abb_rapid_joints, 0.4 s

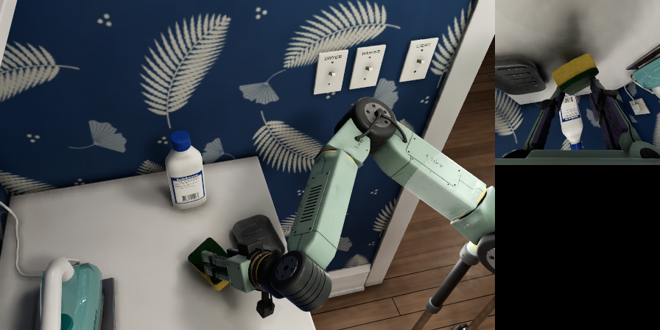R joints 51 112 -86 108 -113 107 -51, 782 -107 83, 39 -65 -65, 92 32 24, 43. Torso joints 608. Camera 835 350 848, -15 -66 -73, -98 22 0
MoveAbsJ [50.7,111.9,-85.9,108.0,-113.4,107.4,-51.3], vmax, fine, tool0;
g_MoveTo 43.4;
Set_torso [607.7];

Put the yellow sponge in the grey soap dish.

MoveAbsJ [60.8,112.3,-79.2,117.7,-107.7,112.6,-46.3], vmax, fine, tool0;
g_MoveTo 42.9;
